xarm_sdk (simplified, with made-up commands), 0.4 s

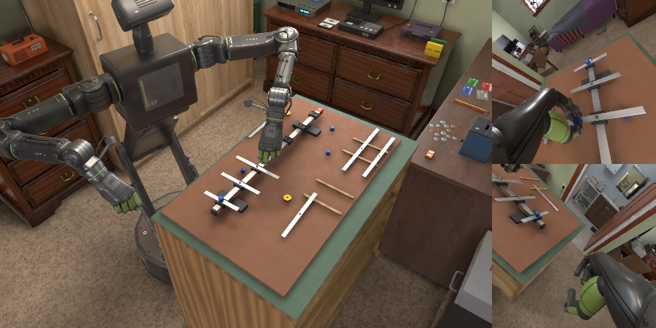R 403 -310 1012, 0 0 -100, 90 43 0, 15, tips 18 26 107, 17 68 107, 6 43 74, -10 40 66, -21 39 60. L 473 175 974, 1 0 -100, -59 81 0, 10, tips 15 -32 124, 24 -56 126, 6 -57 125, -10 -42 56, -22 -41 51. Base. Camera 1237 -466 1926, -58 42 -70, 61 79 -3
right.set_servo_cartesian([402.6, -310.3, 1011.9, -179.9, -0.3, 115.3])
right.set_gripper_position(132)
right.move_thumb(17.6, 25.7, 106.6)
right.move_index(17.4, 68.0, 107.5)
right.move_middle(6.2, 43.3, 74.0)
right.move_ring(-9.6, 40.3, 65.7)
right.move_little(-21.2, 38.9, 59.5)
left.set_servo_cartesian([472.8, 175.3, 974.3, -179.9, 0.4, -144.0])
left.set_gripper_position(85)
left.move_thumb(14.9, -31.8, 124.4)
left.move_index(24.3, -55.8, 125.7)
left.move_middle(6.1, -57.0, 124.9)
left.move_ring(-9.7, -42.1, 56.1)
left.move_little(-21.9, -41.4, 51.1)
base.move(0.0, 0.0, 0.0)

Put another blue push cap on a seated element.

right.set_servo_cartesian([402.8, -310.5, 1011.6, -179.9, -0.3, 115.3])
right.set_gripper_position(135)
right.move_thumb(17.5, 25.4, 107.2)
right.move_index(17.4, 68.0, 107.4)
right.move_middle(6.2, 43.4, 73.7)
right.move_ring(-9.7, 40.0, 64.9)
right.move_little(-20.7, 39.4, 59.7)
left.set_servo_cartesian([444.9, 158.4, 979.8, -179.8, 0.3, -149.8])
left.set_gripper_position(0)
left.move_thumb(17.0, -47.2, 119.5)
left.move_index(22.8, -48.1, 122.9)
left.move_middle(5.8, -51.2, 122.1)
left.move_ring(-9.8, -41.5, 56.6)
left.move_little(-21.2, -40.6, 51.5)
